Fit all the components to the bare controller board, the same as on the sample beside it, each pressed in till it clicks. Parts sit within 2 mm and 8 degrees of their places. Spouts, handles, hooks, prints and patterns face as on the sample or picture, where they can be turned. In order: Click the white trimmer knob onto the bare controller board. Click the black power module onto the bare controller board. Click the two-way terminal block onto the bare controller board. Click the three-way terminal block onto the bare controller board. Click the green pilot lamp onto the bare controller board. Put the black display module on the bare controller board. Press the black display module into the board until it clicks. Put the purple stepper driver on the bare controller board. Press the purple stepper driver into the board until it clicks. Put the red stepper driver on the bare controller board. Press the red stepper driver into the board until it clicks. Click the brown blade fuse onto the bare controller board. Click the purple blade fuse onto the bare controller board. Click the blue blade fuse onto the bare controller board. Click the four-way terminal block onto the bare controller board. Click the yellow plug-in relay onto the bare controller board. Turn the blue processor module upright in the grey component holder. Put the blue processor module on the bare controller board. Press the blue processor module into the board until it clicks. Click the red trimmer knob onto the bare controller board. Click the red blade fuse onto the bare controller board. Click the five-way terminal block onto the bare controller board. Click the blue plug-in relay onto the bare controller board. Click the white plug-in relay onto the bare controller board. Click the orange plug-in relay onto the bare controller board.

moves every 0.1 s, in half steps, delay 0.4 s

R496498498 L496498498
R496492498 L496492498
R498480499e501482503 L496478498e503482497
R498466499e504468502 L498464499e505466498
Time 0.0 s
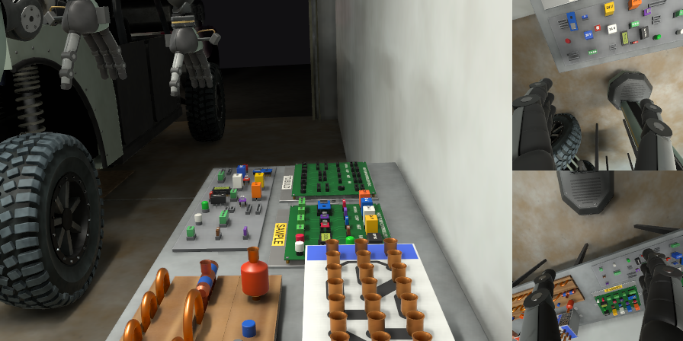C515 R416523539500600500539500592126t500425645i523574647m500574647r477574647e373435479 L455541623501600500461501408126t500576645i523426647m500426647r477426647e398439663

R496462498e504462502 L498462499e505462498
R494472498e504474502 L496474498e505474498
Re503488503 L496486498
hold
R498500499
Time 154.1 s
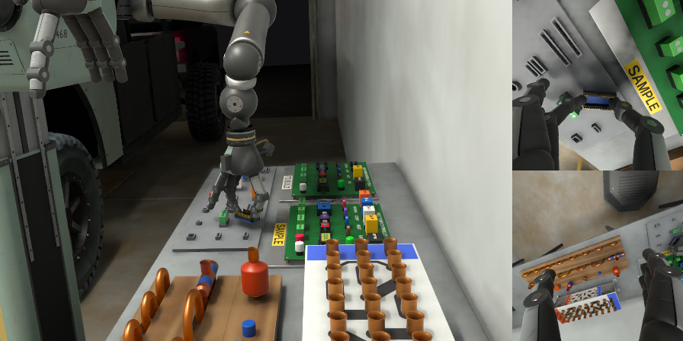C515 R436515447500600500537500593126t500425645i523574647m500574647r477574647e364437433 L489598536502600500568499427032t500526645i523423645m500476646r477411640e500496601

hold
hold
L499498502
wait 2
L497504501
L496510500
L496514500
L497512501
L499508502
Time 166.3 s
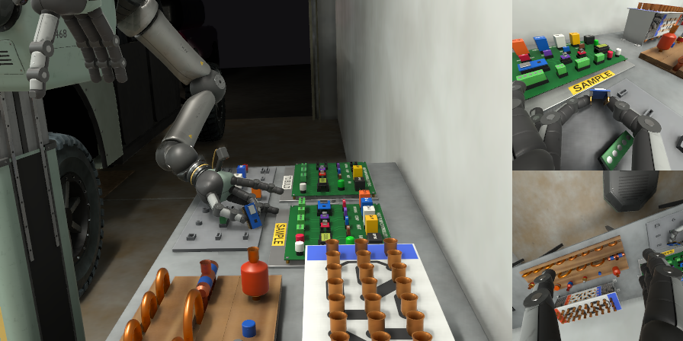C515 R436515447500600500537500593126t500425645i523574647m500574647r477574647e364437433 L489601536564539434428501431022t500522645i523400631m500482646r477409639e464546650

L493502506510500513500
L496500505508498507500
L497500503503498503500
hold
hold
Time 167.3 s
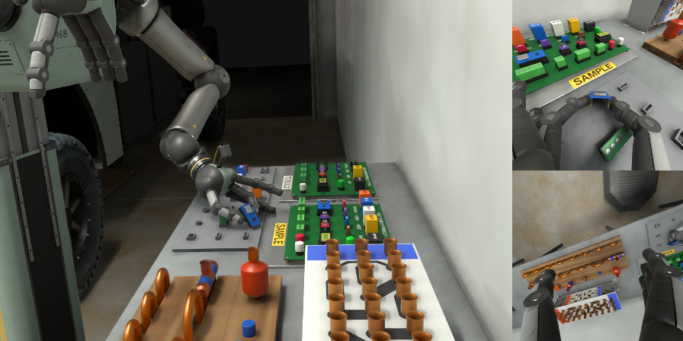C515 R436515448500600500537500593126t500425645i523574647m500574647r477574647e364437433 L488601537560551438428501431022t500522645i523401631m500482646r477409638e467543652

L497500501520500521500e492508499
L497502503517500518500r500498499e473530491
L497504503515502517500r500497498
L500504506514502514500r500499499e471538475
hold
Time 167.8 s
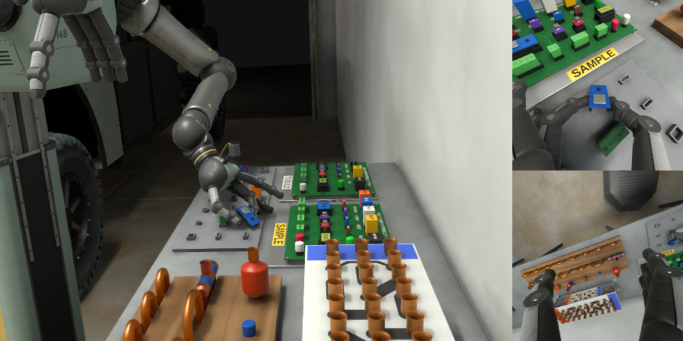C515 R436515448500600500537500593126t500425645i523574647m500574647r477574647e364437433 L487602537549572450427501431021t500522644i523401631m500483645r477408638e472538652

hold
hold
Lm500504499r500498498
Lt500499500m500502500r500499499
Lt500501500m500499500r500500501e490510498
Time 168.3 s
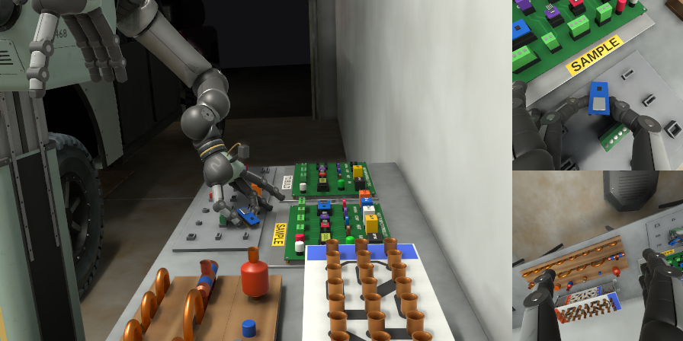C515 R436515447500600500537500593126t500425645i523574647m500574647r477574647e364437433 L487602538539582459427501431021t500522644i523401631m500483645r477406636e466545649

hold
Lt500501500m500499500
Lt500502500m500499500
Lt500504500m500498500
Lt500508500i500499500m500494500r500498498
Lt500509501i500498499m500493501r500495496
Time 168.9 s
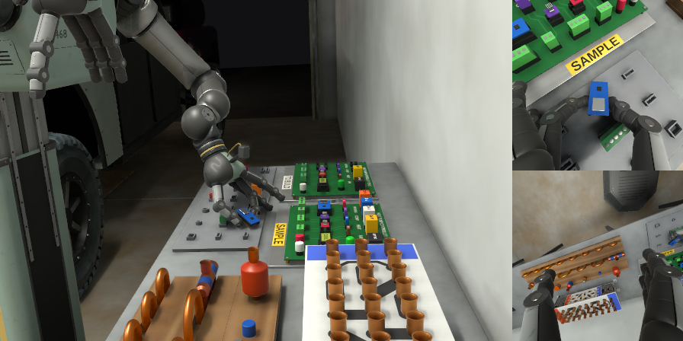C515 R436515448500600500537500593126t500425645i523574647m500574647r477574647e364438433 L487602538539583459427501431023t500522644i523401631m500481646r477405636e465546649

Lt500510501i500498498r500493494
Lt500508501i500498499r500494495
Lt500507501m500497500e494506500
Li500499499m500496500r500497498
Lm500496501
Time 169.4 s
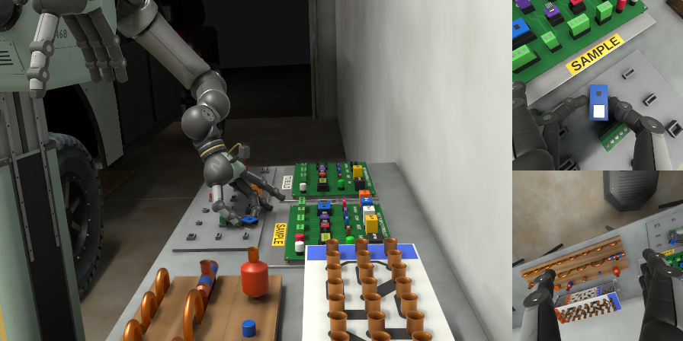C515 R436515448500600500537500593126t500425645i523574647m500574647r477574647e364437433 L487603538539583459427501432032t500526644i523400631m500477646r477404635e465546649

Le493506497
Lt500501500m500501500
Lt500497500i500502502m500505499r500501501
L499498502i500503503m500505499r500501501
L499482502i500502502m500503500e486512492
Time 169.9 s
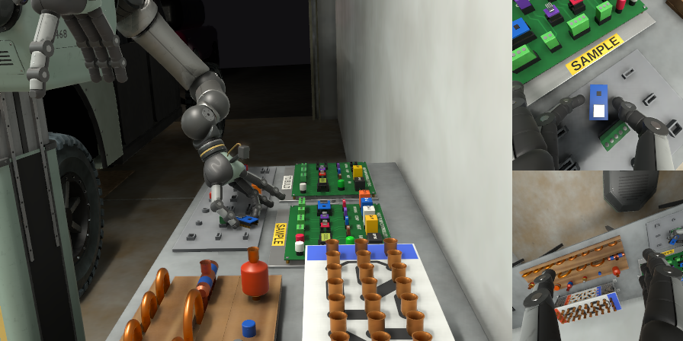C515 R436515448500600500537500593126t500425645i523574647m500574647r477574647e364437433 L487603538539583459427501432041t500532645i523398629m500473646r477398629e464547649

L499462502503502499500t500499500i500499500m500497500r500499499e467532480
L499460502514520493500t500502500i500498498m500493501r500498498e455546456
L499470502527542487500i500498498e478538433
L501480503532552485500i500498498r500497497e501526418
L504486502532556485500m500498500e537500431
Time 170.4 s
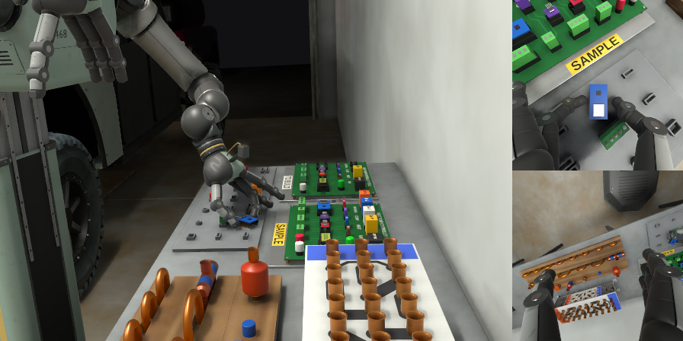C515 R436515447500600500537500593126t500425645i523574647m500574647r477574647e364437433 L487601538539583459427501432036t500530645i523400631m500477646r477400631e462549649

L503494499531558487500e589452463
L503494499531558487500e628406483
L501492503531556489500r500496497e629386480
L500494504532556491500e602396473
L501494503532560491500r500498498e579406470
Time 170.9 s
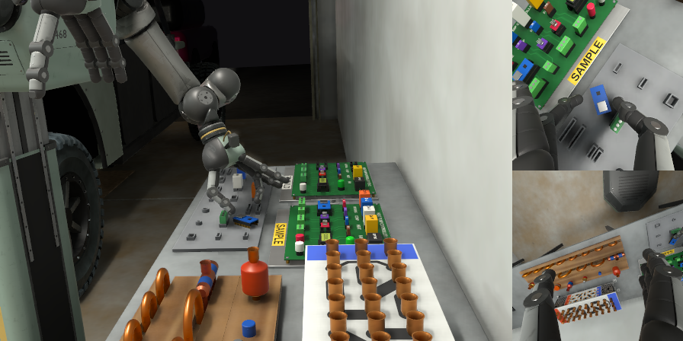C515 R436515447500600500537500593126t500425645i523574647m500574647r477574647e364438433 L487594537535586463409522465044t500532645i523400631m500470647r477400631e459556634

L500494500532572491500e570400466
L500496500534584490500e567386458
L501496498535594493500e559374451
L501496498535596495500e547372444
L502496501531596498500e529400449
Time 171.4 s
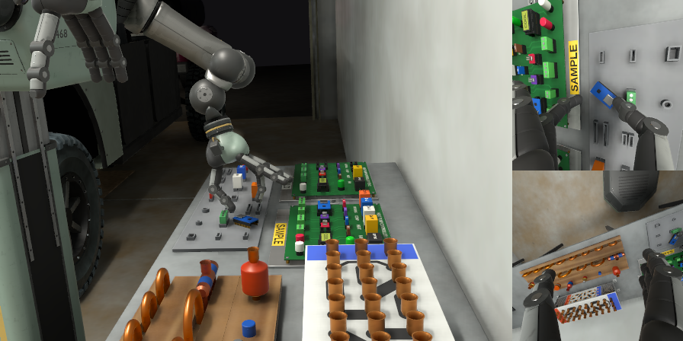C515 R436515447500600500537500593126t500425645i523574647m500574647r477574647e364437433 L488593537528592472410535525045t500532645i523399631m500469647r477397629e487530627

L502498501529594499500
L502500501525598502500e505464466
L501500503522596505500
L502502501519590506500
L500504500515580506500
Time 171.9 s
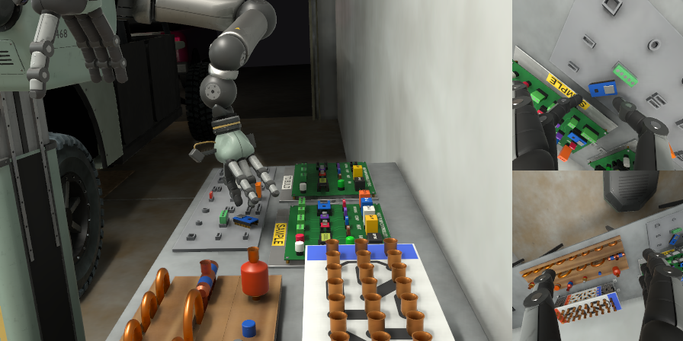C515 R436515447500600500537500593126t500425645i523574647m500574647r477574647e364438433 L489592537517597485465520591045t500532645i523399631m500469647r477397629e500500614

L502504501510566506500
L502506501508552506500
L499512502505534504500
L498514504504518502500
L498510504500508500500
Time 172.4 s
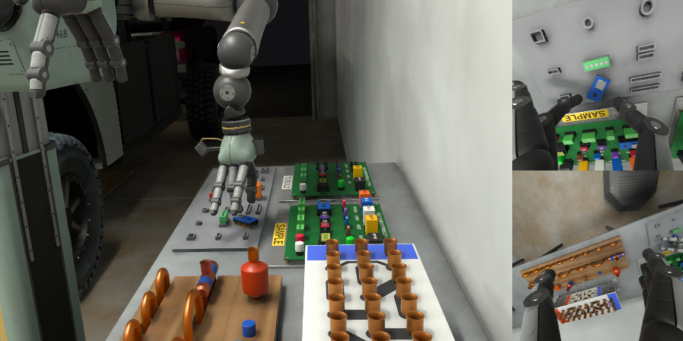C515 R436515447500600500537500593126t500425645i523574647m500574647r477574647e364437433 L489593537505600497546501589045t500532645i523399631m500469647r477397629e501493605

hold
L499498502
hold
hold
hold
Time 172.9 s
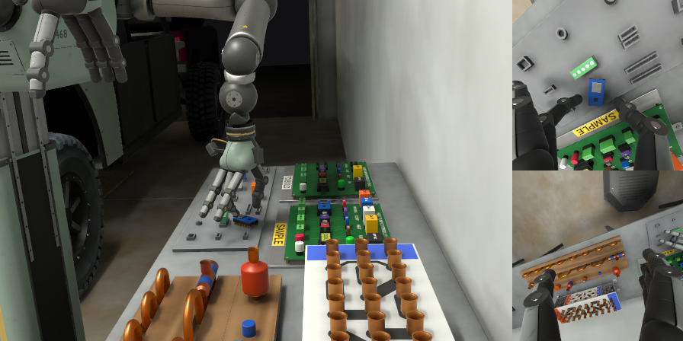C515 R436515447500600500537500593126t500425645i523574647m500574647r477574647e364437433 L489596537502600501570498572045t500532645i523399631m500469647r477397629e500493602

L497508503500498500500t500497500i500499499m500503500
L495518502t500495500m500505500e497508490
L495522502m500505500e497506486
L497518501t500495500i500498498m500505500e497510490
L499512502500500500500t500495500m500505500
L498508504t500495500m500505500
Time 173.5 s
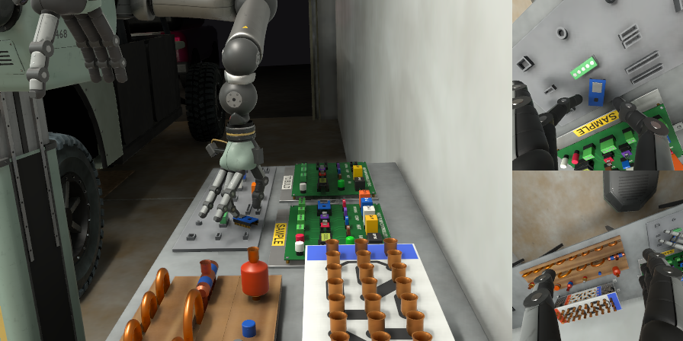C515 R436515447500600500537500593126t500425645i523574647m500574647r477574647e364437433 L489597537502600500569498572044t500532645i523399631m500470647r477397629e500493602

Lt500496500m500505500
Lt500496500m500505500
Lt500496500m500505500
Lt500499500m500501500
L499494502t500496498i500498498m500508497r500502502
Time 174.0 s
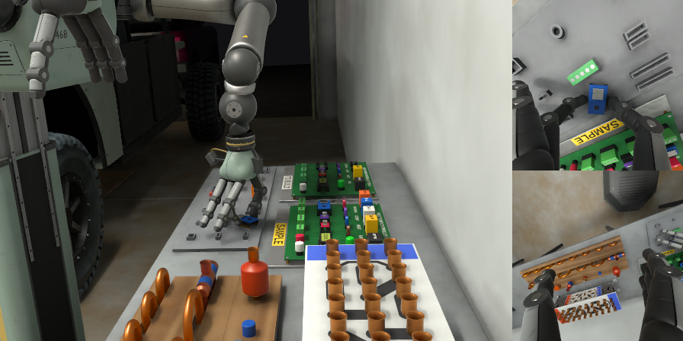C515 R436515447500600500537500593126t500425645i523574647m500574647r477574647e364438433 L489601537502600501569498572029t500525645i523400632m500477647r477397629e500495600

L500476504t500491497i500502501m500515494r500506505
L503458510500502500500t500488496i500505504m500519492
L517448537500510500500t500488496i500506505r500506505
L534448570500518500500t500487496i500504503m500518493r500506505
L548466595500526500500i500503502r500506505
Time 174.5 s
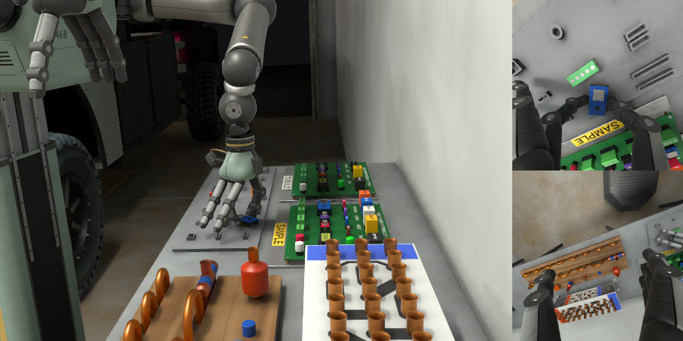C515 R436515447500600500537500593126t500425645i523574647m500574647r477574647e364438433 L489601537502600501569498572024t500522645i523400632m500481647r477397629e500495600

L555488609500530500500t500488496i500503502r500507505e499472597
L557498614500530500500e494478599
L558498617500530500500i500503502e487480601
L554500615500530500500r500503502e480488598
L557494614500532500500e475482587
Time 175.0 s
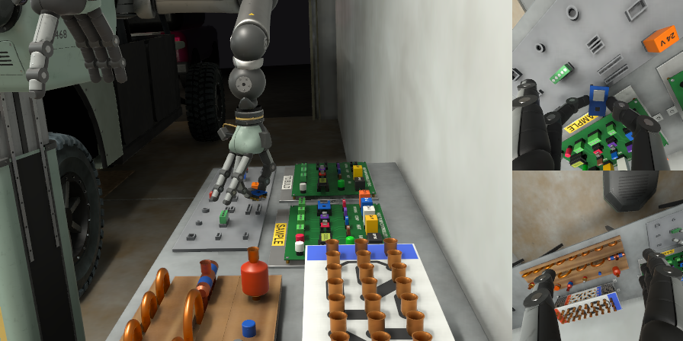C515 R436515447500600500537500593126t500425645i523574647m500574647r477574647e364438433 L496590550502600501578498563021t500521644i523409639m500482646r477406637e502487615

L554500615502532501500e474486580
L557498614500530500500e470488572
L556498612500530500500e470492568
L559498615501532498500e469494559
L555500613501532498500e473496545
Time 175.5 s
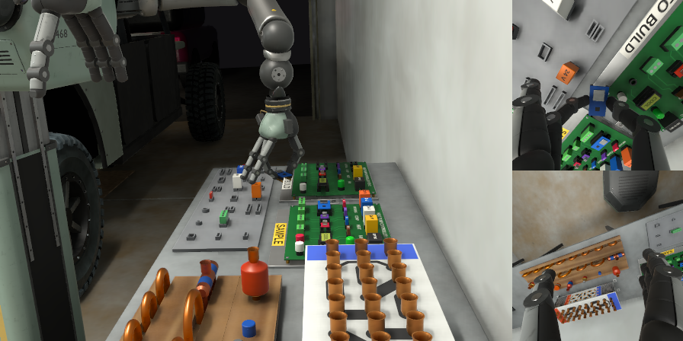C515 R436515448500600500537500593126t500425645i523574647m500574647r477574647e364437433 L512590581501600501592499538021t500521644i523412641m500482646r477412641e498481643

L554498611500530500500e475502540
L552498601500528500500e480510533
L545506592503526499500
L535516573503520499500
L524522551501514498500
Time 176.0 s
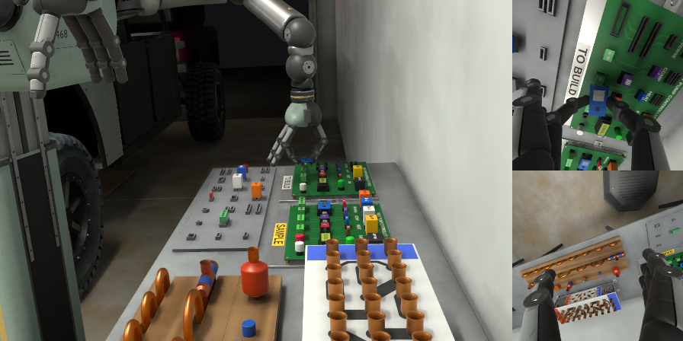C515 R436515448500600500537500593126t500425645i523574647m500574647r477574647e364438433 L529590611501600501599499510021t500521644i523413641m500482646r477413641e490479661

L511524526500508500500
L503520510
L499512502
L498502499501500498500
hold
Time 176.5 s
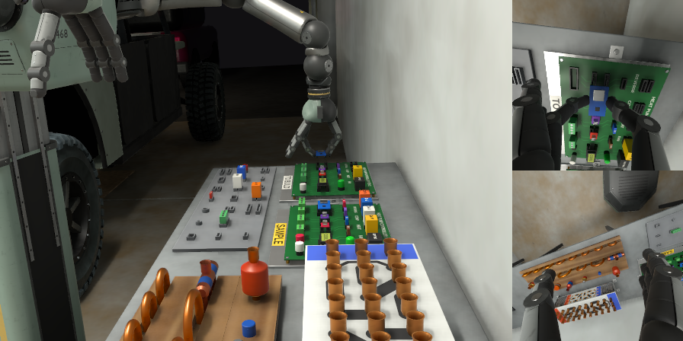C515 R436515448500600500537500593126t500425645i523574647m500574647r477574647e364438433 L541593633500600502599500489021t500521644i523413641m500482646r477413641e487481666

hold
hold
hold
L498498499
L497498497
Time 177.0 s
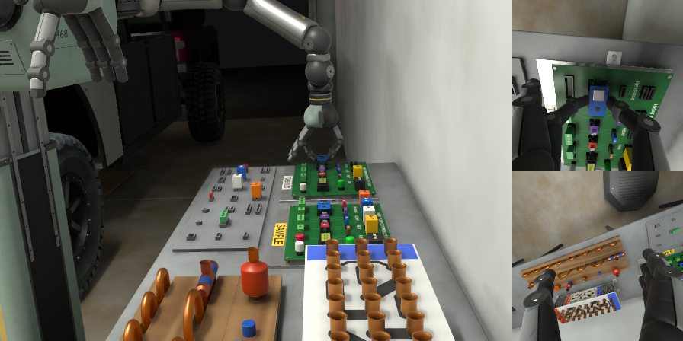C515 R436515448500600500537500593126t500425645i523574647m500574647r477574647e364437433 L541596635501600502599500488021t500521644i523413641m500482646r477413641e487483666

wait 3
L497502501
L497504503497500501500
L497506503
L497506503
L496508500
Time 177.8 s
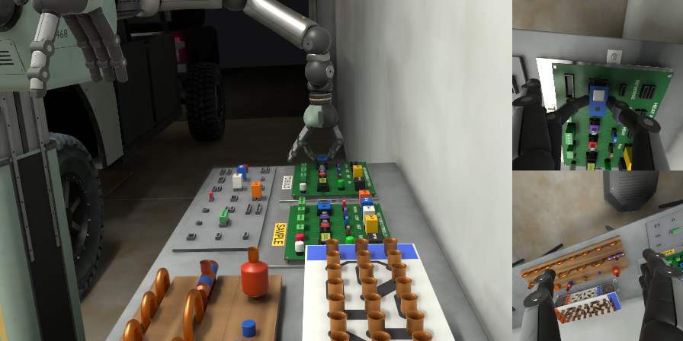C515 R436515448500600500537500593126t500425645i523574647m500574647r477574647e364437433 L541596634501600502599499488021t500521644i523413641m500482646r477413641e487483665

L498508499
L498504499
L498500499
hold
hold
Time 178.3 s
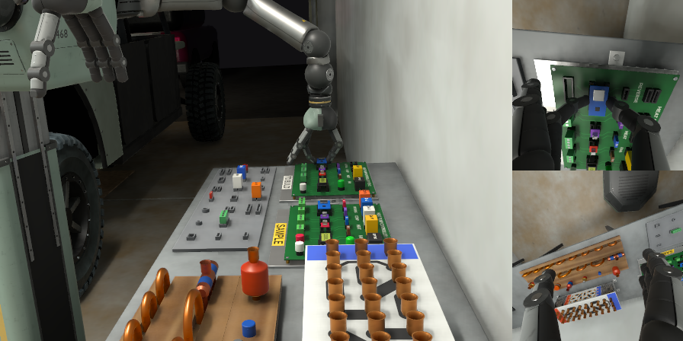C515 R436515448500600500537500593126t500425645i523574647m500574647r477574647e364437433 L541599635500600501599500488021t500521644i523413641m500482646r477413641e487484665

Lt500494498m500509497
Lt500501500m500501500
Lm500499500
hold
Lt500501500m500499500
L497498501
Lt500503500m500497500
Lt500504500
Lt500502500i500498499r500498499
Li500492494m500498500r500492494
Lr500493495
Lr500489491
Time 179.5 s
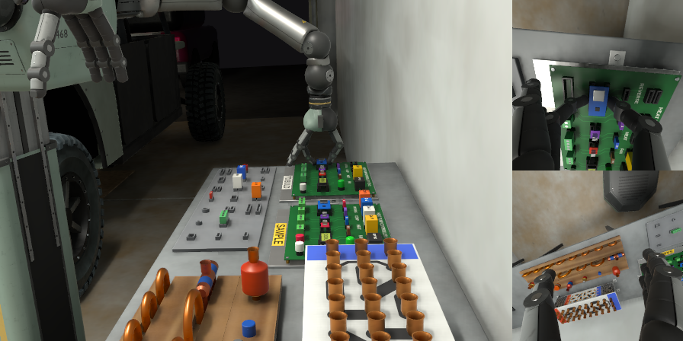C515 R436515448500600500537500593126t500425645i523574647m500574647r477574647e364437433 L541599635500600501599500488027t500524645i523413641m500479646r477413641e487484665

L498496499i500489491r500489491
hold
hold
Li500493494r500494495
L499492502i500496496
L500486504i500497497
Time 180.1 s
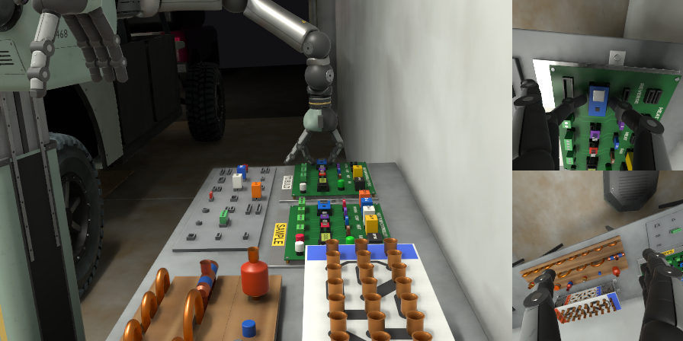C515 R436515448500600500537500593126t500425645i523574647m500574647r477574647e364437433 L541599635500600501599500488032t500526645i523407637m500476646r477405636e487484665

L500480506
L498478506501500498500e496500509
L498482506e496504509
hold
hold
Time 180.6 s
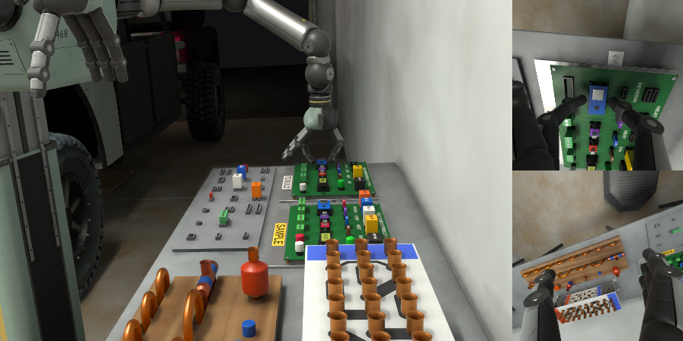C515 R436515448500600500537500593126t500425645i523574647m500574647r477574647e364437433 L541597635500600501599500488032t500526645i523398630m500476646r477398630e487484666

hold
Lt500497500m500503500
Lt500496500m500504500
Lt500496500m500504500
Lt500496500m500504500
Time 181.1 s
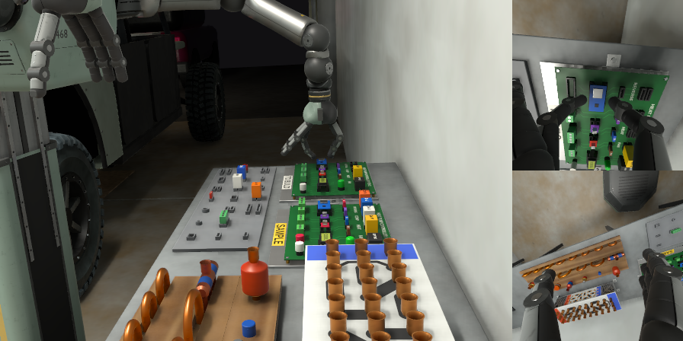C515 R436515448500600500537500593126t500425645i523574647m500574647r477574647e364438433 L541594636501600501599499488032t500526645i523397629m500476646r477398629e486484668

Lt500496500m500504500
Lt500496500m500504500
Lt500496500m500504500
Lt500496500m500504500
Lt500496500m500504500
Lt500496500m500504500
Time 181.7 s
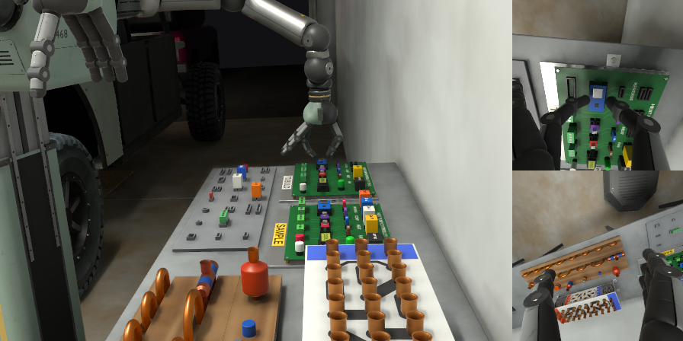C515 R436515448500600500537500593126t500425645i523574647m500574647r477574647e364438433 L541594636501600501599499488021t500521645i523397629m500482646r477398629e486484668

Lt500496500m500504500
Lt500496500m500504500
Lt500496500m500505500
Lt500496500m500505500
Lt500496500m500505500
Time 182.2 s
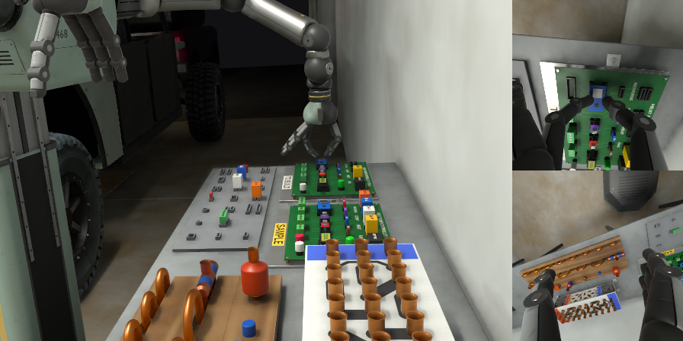C515 R436515448500600500537500593126t500425645i523574647m500574647r477574647e364438433 L541594636501600501599499488010t500515645i523397629m500487646r477398629e486484668

Lt500496500
Lt500496500
Lt500495498i500502501m500509496r500501500
Lt500493497i500506505m500513494r500506505
Lt500497498i500506505m500507497r500506505
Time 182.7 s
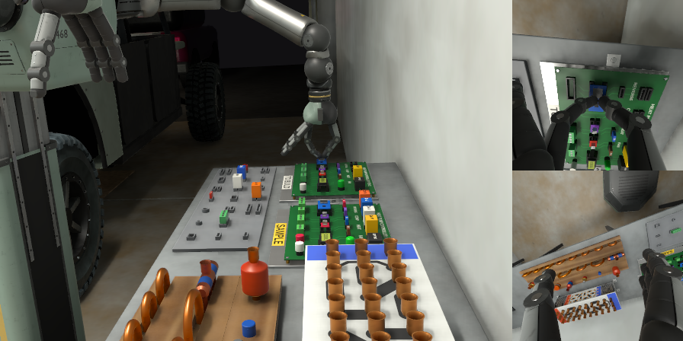C515 R436515448500600500537500593126t500425645i523574647m500574647r477574647e364438433 L541594636501600501599499488000t500510645i523397629m500494647r477398629e486484668

L498500499t500497499i500505504r500506505
Li500505504r500506504
Lt500497499i500505504m500505498r500504503
Li500505503r500503502
L498506499t500498499i500503502r500502502
L497518501r500502501
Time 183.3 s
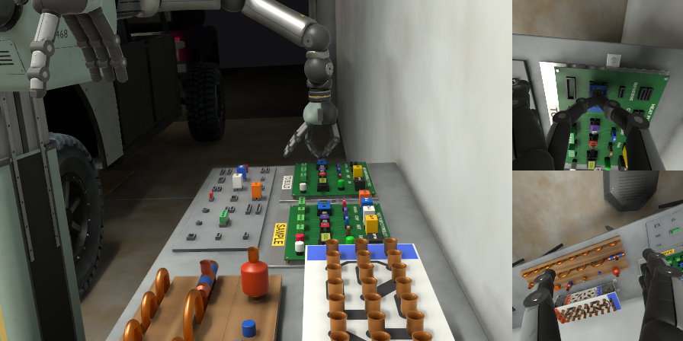C515 R436515448500600500537500593126t500425645i523574647m500574647r477574647e364438433 L541595636501600501599499488000t500509645i523404634m500495647r477404635e486484668

L497526501t500498498r500501500
L499532502t500494497m500509497r500498498
L499536502t500485493i500501501m500521490r500500499
Lt500477488i500505503m500531481r500505503
Li500507504r500506504
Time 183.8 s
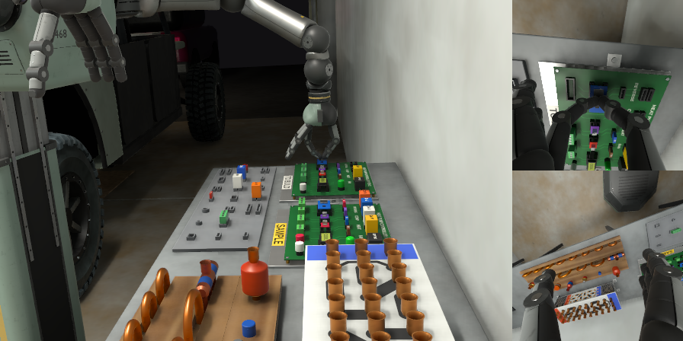C515 R436515448500600500537500593126t500425645i523574647m500574647r477574647e364437433 L541595636501600501599499488000t500509645i523409638m500496645r477409639e486484667

L499532502501502503500i500507504r500505503
Li500507504r500507504
Lt500502502i500483488m500496503r500484488
L499520502t500507502i500484489m500491503r500483488
L497498503t500510502i500485490m500488503r500484489
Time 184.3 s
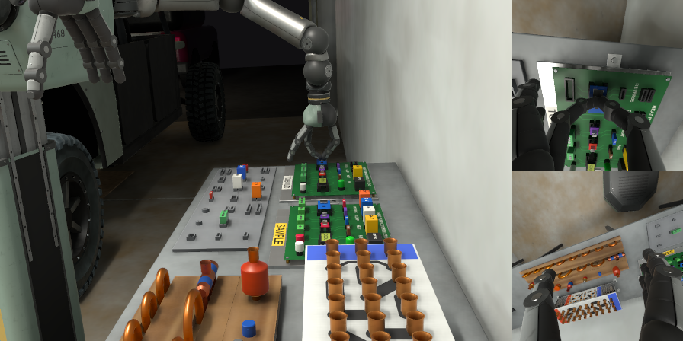C515 R435515447500600500537500593126t500425645i523574647m500574647r477574647e365437433 L541596636502600501599498488000t500508643i523414641m500496644r477413640e486485667

L490482503t500512501i500493494m500483503r500495496
L481470503t500513501m500478503r500498498
L458468502t500511500m500486501
L425480504m500495500r500499499
L403492506
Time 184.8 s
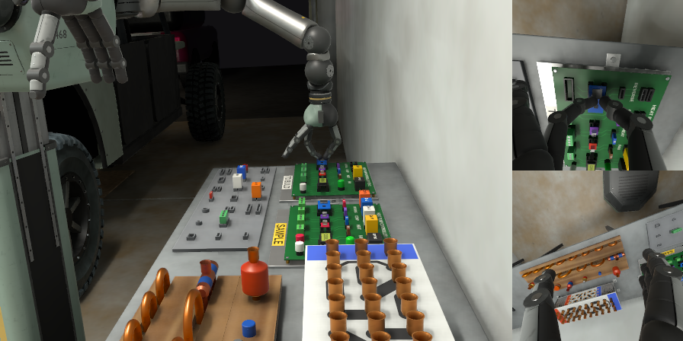C515 R436515447500600500538500593126t500425645i523574647m500574647r477574647e364438433 L541596636501600502599500487006t500513645i523400632m500490645r477398630e487485667

L391498507m500502500
L387502506
L385504507
L394502504
L405502504
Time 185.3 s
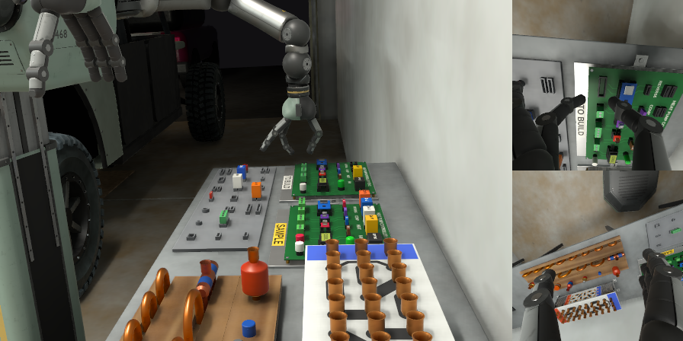C515 R436515448500600500537500593126t500425645i523574647m500574647r477574647e364438433 L524591637501600502599499487033t500526645i523398629m500474647r477398629e477483678

L422504505
L433508505
L454508503
L474512500
L489510500
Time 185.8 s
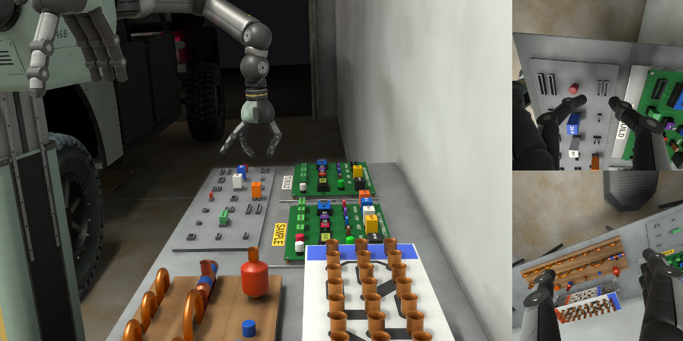C515 R436515448500600500537500593126t500425645i523574647m500574647r477574647e364437433 L496592639501600501599499488032t500526645i523398629m500476647r477398629e460485691

L496504500
hold
hold
L496508500t500498500m500502500
L493518501t500495500m500505500
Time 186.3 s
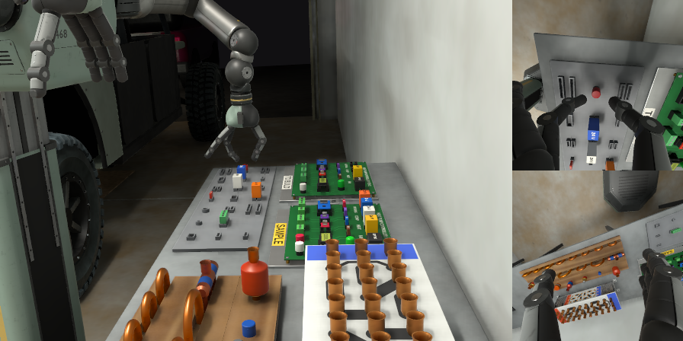C515 R436515448500600500537500593126t500425645i523574647m500574647r477574647e364437433 L488594640501600501599500488032t500526645i523398629m500476647r477398629e455486694

L496522500t500495500m500505500
L497520501t500495500m500505500
L498514499t500495500m500505500
L498508499498498499500t500495500m500505500
Lt500495500m500505500
L497500501500500500500t500495500m500506500
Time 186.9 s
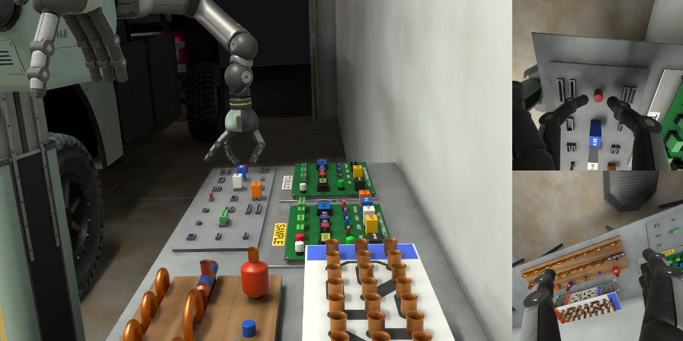C515 R436515448500600500537500593126t500425645i523574647m500574647r477574647e364437433 L487598640500600501599500488025t500523645i523398629m500479647r477398629e456487694

L498498499t500495500m500506500
Lt500496498i500500501m500507497r500501501
L500496500t500488494i500503503m500520490r500503503
L500480500t500480490i500506505m500531482r500505505
L502460494500502500500t500478489i500506505m500532481r500506505
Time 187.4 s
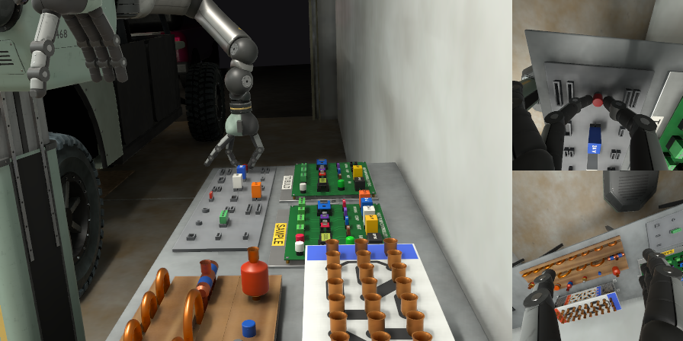C515 R436515448500600500537500593126t500425645i523574647m500574647r477574647e364437433 L487600640500600501599500488013t500517645i523398629m500486647r477398629e456487694

L518448473500508500500t500478489i500506505m500533480r500506505
L539446447500516500500i500506505r500506505
L558464422502524501500i500507505m500533481r500507505
L569486410502528501500i500507505r500507505
L574496403502528501500i500506504
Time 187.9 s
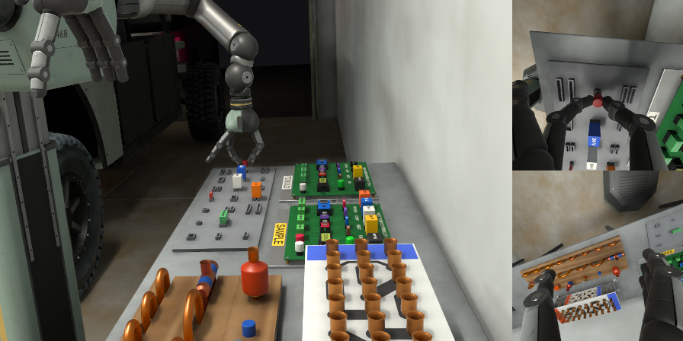C515 R436515448500600500537500593126t500425645i523574647m500574647r477574647e364437433 L487596639500600501599500488009t500515644i523402633m500488646r477402633e455486694

L572498402500528500500t500479490i500506503r500504503e596492408
L568498407500528500500e585490403
L569496410500528500500i500503502r500501500
L563500415500526500500i500505502r500499499
L554506427500522500500
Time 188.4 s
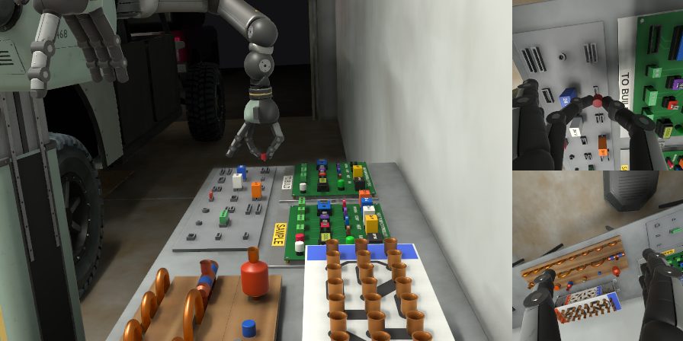C515 R436515448500600500537500593126t500425645i523574647m500574647r477574647e364437433 L503589619500600502594500467009t500514644i523411640m500488646r477411640e477485678

L542516446498516499500
L529522462498512499500i500503501
L515524480
L505522493501504498500
L499512502
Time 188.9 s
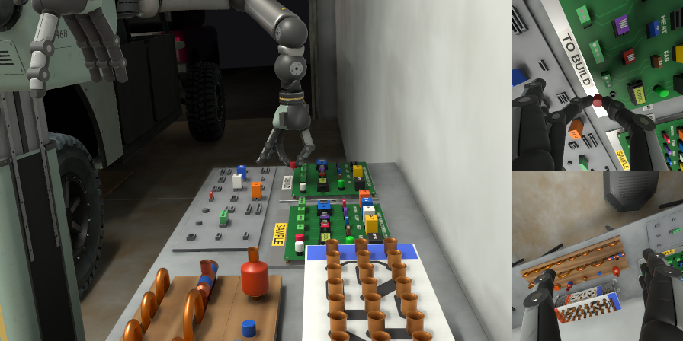C515 R436515448500600500537500593126t500425645i523574647m500574647r477574647e364437433 L520589595500600503583502445009t500514644i523420644m500488646r477416643e494484653

hold
hold
hold
hold
hold
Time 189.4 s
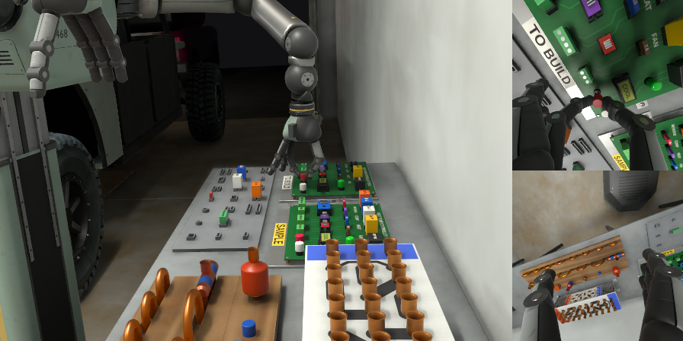C515 R436515448500600500537500593126t500425645i523574647m500574647r477574647e364438433 L525595589500600503580502439009t500514644i523422645m500488646r477416643e497487646

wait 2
L497506503498498499500
L495510502496498498500
L495510502
L497508501
L500510500
L500510500
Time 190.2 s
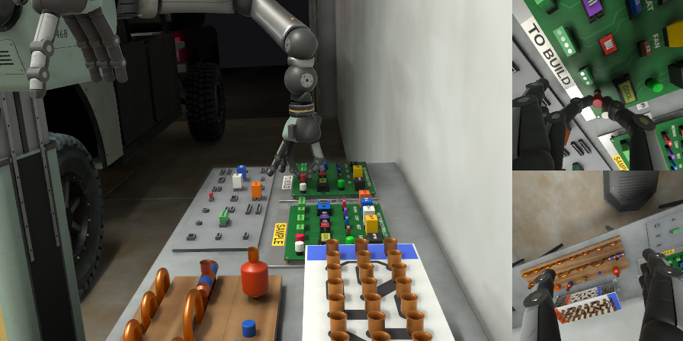C515 R436515448500600500537500593126t500425645i523574647m500574647r477574647e364437433 L524596590501600502580501440009t500514644i523422645m500488646r477416643e497487646

hold
L497502501
hold
hold
L497516501
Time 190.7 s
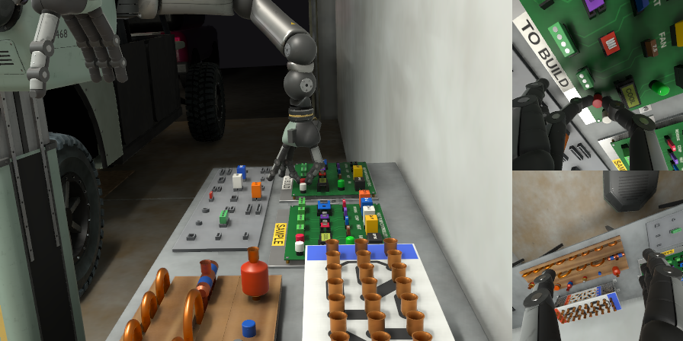C515 R436515448500600500537500593126t500425645i523574647m500574647r477574647e364437433 L524598590501600501580500440009t500514644i523422645m500488646r477416643e497489647

L497528501
L497530501
L497534503
L497534503
L496528505
L496510505
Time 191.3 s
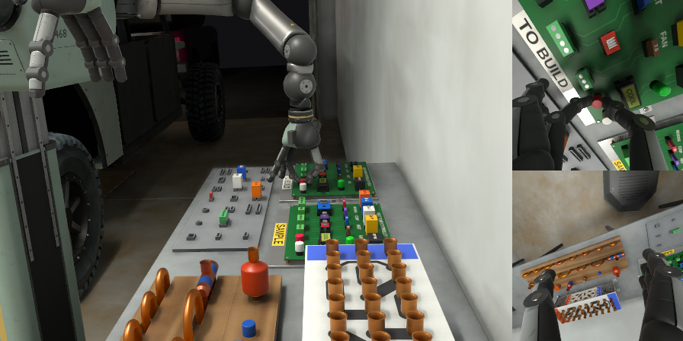C515 R436515448500600500537500593126t500425645i523574647m500574647r477574647e364437433 L524599589501600501580499440008t500514643i523422645m500487646r477416643e497490646

L496492505
L497490503e498488504
L497492503
hold
hold
